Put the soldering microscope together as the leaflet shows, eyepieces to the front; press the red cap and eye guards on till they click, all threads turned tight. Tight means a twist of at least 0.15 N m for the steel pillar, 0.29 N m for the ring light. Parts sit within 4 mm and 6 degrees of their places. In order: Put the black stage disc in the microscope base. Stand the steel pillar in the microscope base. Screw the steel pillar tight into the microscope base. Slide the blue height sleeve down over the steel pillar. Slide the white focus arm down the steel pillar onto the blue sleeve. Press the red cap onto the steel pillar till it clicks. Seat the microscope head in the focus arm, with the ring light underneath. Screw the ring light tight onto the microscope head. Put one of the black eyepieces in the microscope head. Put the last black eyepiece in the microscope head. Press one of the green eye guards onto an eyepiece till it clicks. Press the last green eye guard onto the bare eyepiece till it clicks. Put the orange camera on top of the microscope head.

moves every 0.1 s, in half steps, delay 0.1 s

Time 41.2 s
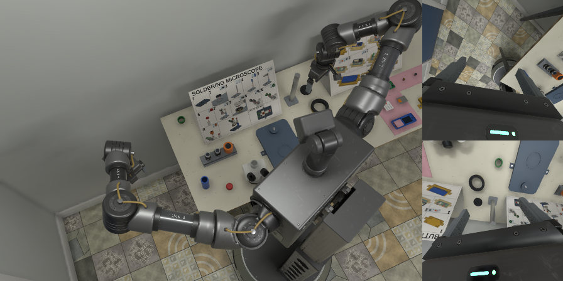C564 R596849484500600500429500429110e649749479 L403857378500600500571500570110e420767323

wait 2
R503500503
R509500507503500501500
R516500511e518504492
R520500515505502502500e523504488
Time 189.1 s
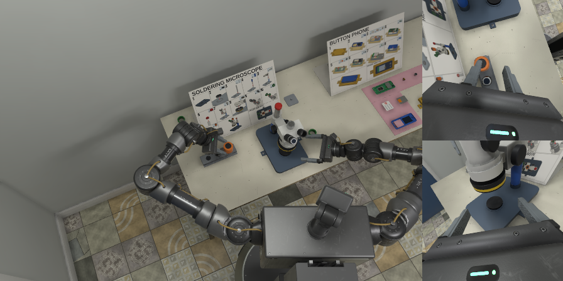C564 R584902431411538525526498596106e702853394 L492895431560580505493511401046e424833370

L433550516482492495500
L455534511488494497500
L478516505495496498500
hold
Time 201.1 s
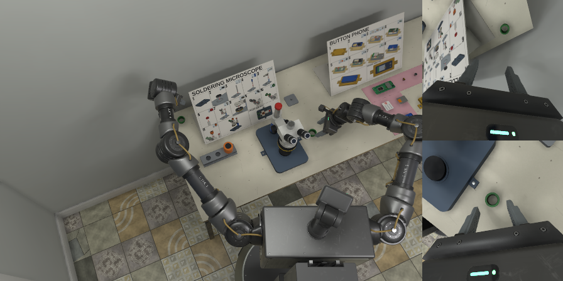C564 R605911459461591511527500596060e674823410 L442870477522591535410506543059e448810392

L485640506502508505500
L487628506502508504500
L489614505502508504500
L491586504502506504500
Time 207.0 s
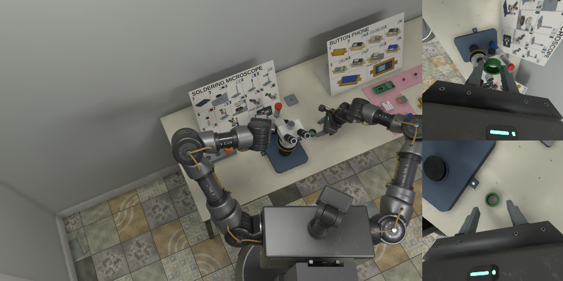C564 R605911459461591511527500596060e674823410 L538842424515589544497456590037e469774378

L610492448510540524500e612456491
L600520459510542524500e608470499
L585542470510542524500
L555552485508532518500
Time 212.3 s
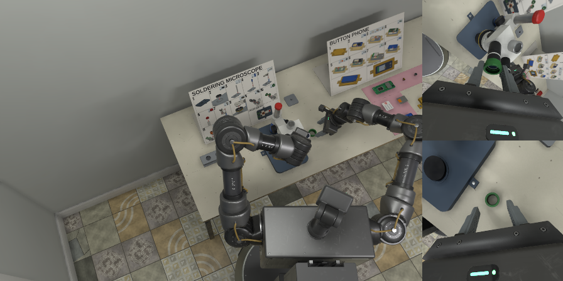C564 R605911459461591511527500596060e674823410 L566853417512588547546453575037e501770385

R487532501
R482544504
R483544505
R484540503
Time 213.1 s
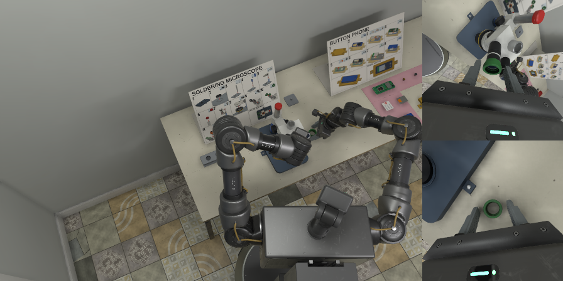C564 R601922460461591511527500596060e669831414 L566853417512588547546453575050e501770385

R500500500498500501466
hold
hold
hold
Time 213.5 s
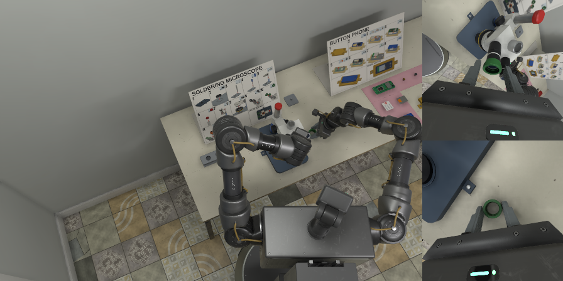C564 R601923460461591511527501596038e669831414 L566853417512588547546453575050e501770385

hold
hold
R499476498 L495480489
R498452496502498499500 L489464479500498500514
R498430490504494500500 L468468477498492495500
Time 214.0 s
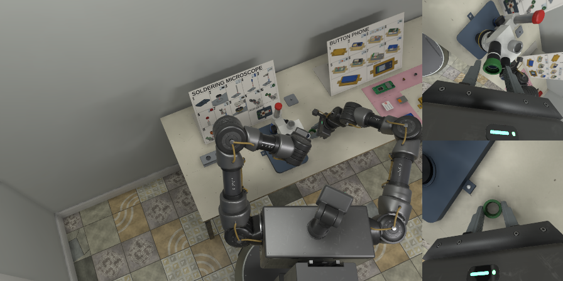C564 R601922460461591510527501596038e669830413 L566852416512588547546454576050e500769384

R498420479506490499500 L444490487492484486500
R496408467511480500500 L420532511486476478500
R493402455517472499500 L404566529483468475500
R494398446519468498500e532422458 L394588537482464473500e376582537
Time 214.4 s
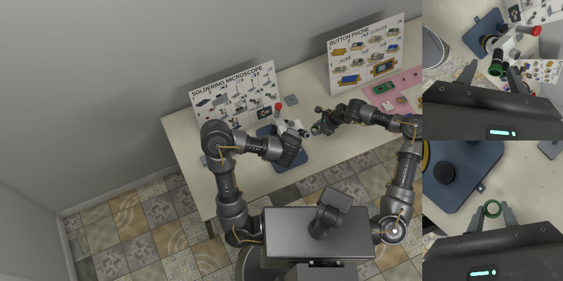C564 R600906456460591512520496598038e673820410 L557849414515589544535454582064e487771383

R494396441521466498500e528422455 L394590537480464474500e371592526
R494392437521466498500e527426451 L393590536479464472500e369604514
R493394438521466498500e526432449 L392588538478462475500e374610501
R491396440521466498500e524434446 L393590540478462475500e383612486
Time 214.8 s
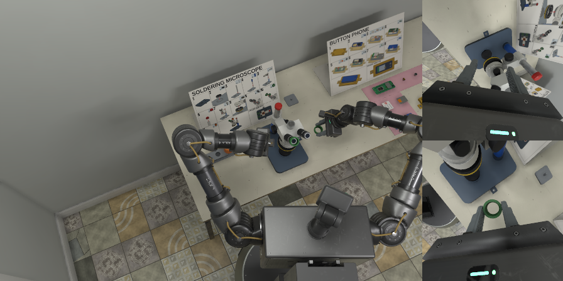C564 R599885445458589516497481598038e679805401 L536867422522591536505462592064e461789389

R493396440523466497500e521436443 L393590540477462477500e392608473
R493396440523466497500e520440441 L394588537477462477500e406602465
R493394438523466497500e517442440 L396588537476464480500e422592462
R488394438524464496500e514444437 L401582534477466482500
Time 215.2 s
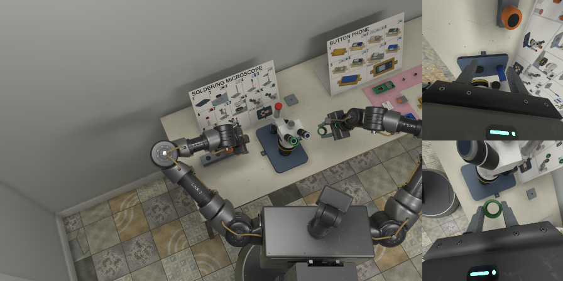C564 R598865433456587520475466591038e684792390 L514885430529592528475479595064e440811384

R483400440528460494500 L415570530480470485500
R468414442534452492500 L435554522484476488500
R454434450539448490500 L455538517488484492500
R439486474537452490500 L478520510494492496500
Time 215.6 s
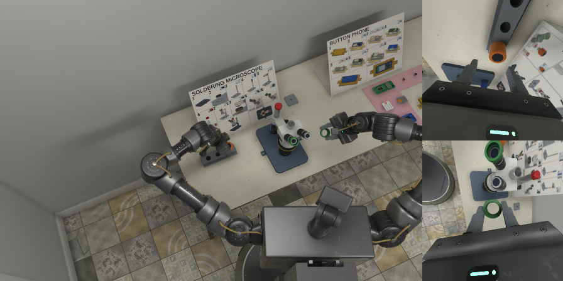C564 R594845421453584525451451572038e686782378 L497900435535591521454497589064e430824378

R434532498529462492500 L491506504
R447550512517474495500e453504542
R465542515510486498500
R485522506506494499500
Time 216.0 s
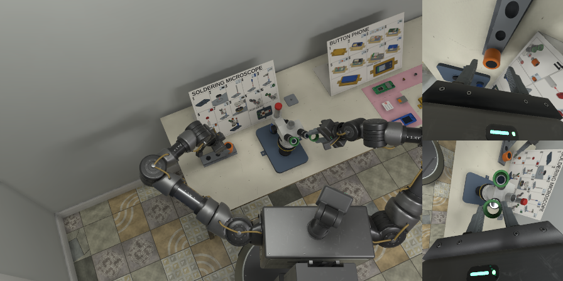C564 R582847418451582529431443544038e677779382 L494902437536591520451500587064e429826377

R496508502 L504498498
hold
hold
hold
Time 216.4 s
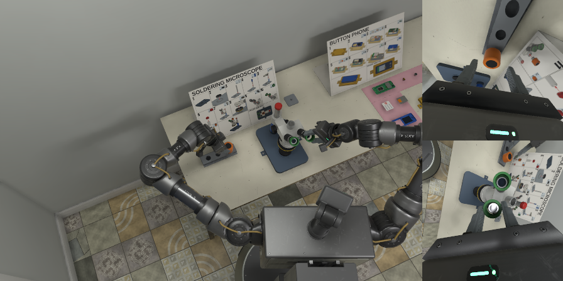C564 R580849419450581530430442541038e675780384 L494902437536591520451500587064e429826378

R501502502
R502504504
R501506506
R499508507
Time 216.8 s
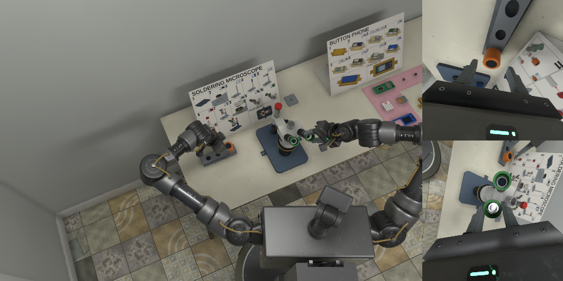C564 R580850420450581530430442541038e675780384 L494902437536591520451500587064e429826378

R498508505
R498506505
R498506505
R498506505
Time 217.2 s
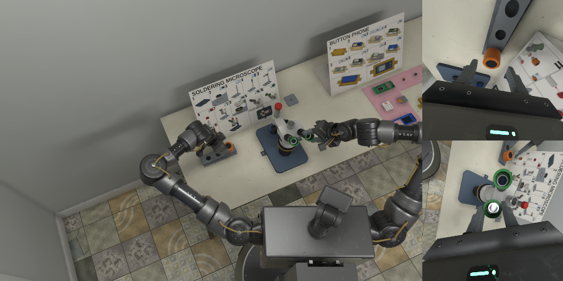C564 R580851421450581530430442541038e674781386 L494902437536591520451500587064e429826378

R498508505
R497508508
R498506505
R500500500
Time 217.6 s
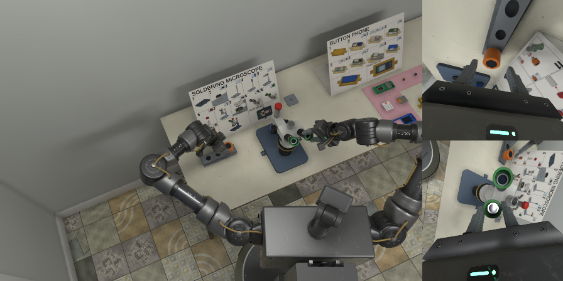C564 R580853422450581530430442541038e674782387 L494902437536591520451500587064e429826378

hold
hold
hold
hold
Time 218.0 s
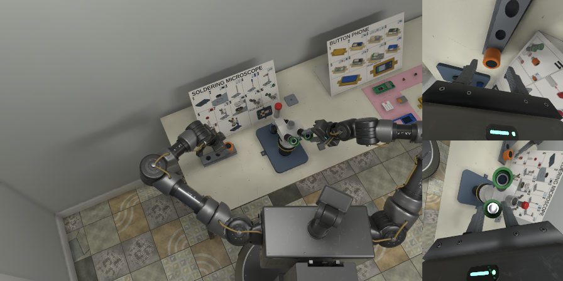C564 R580853422450581530430442541038e674782387 L494902437536591520451500587064e429826378

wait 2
R499504503
R498506505
R497510508
R497514512
R496516515
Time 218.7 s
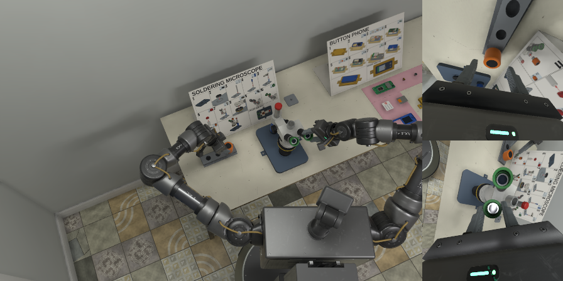C564 R580853422450581530430442541038e674782387 L494902436536591520451500587064e429826378

R494520516
R493524518
R498502505500500500500
R499504503
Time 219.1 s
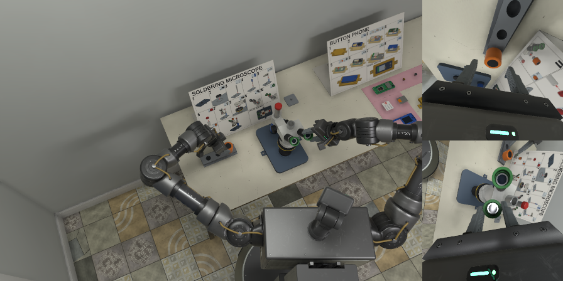C564 R580853423449581530430441541038e674783388 L494901436535591520451500587064e429826378

hold
R498504501499502498500
hold
hold
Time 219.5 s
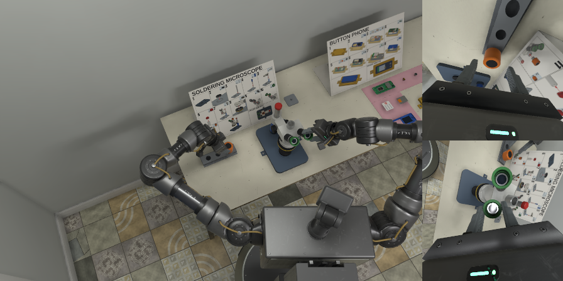C564 R580853423450581529430442541038e674783388 L494902437536591520451500587064e429826378

R499504503
R501500502500500500500
hold
R498500501
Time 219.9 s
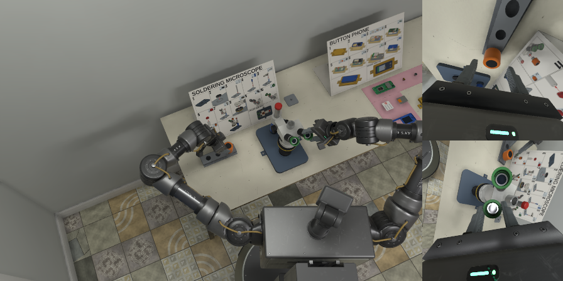C564 R580853423450581529430442541038e674783388 L494902437536591520451500587064e429826378

hold
R500500500
hold
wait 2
R500500500500500500512 L502502499
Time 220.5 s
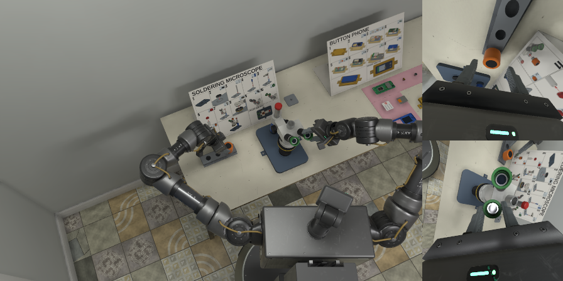C564 R580853423450581529430442541038e674783387 L494902437536591520451500587064e429826378

L508516503
L517532508
L522544510
L519546509
